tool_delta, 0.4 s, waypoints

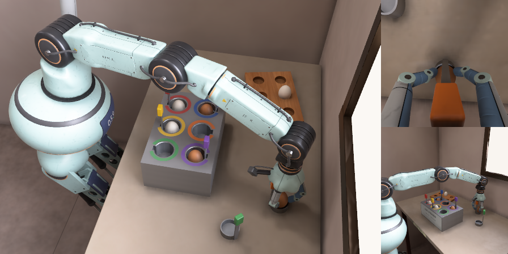R 248 1043 653, 0 100 0, 59 0 81, 36, tips 0 -23 146, 23 14 147, -23 14 146. Base. Camera 1088, 0 75 66, 100 1 0

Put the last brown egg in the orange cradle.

R500499504500500500486t500499500i499500500m500499500 B500500500
